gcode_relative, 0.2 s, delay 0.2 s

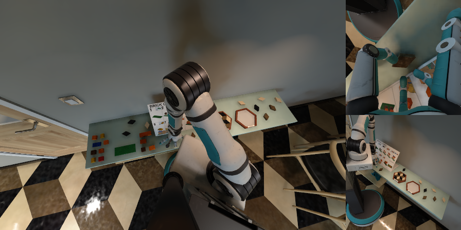R 199 285 35, 0 0 -100, 87 49 0, 48, tips 0 -32 132, 112 -36 130, 19 26 132, -19 26 132, -112 -36 130. Base. Camera -4 214 937, 38 16 -91, 40 -92 0

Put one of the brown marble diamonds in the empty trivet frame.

G91 G1 X0.0 Y0.0 Z0.0 A0.0 B0.0 C0.0 S48.3
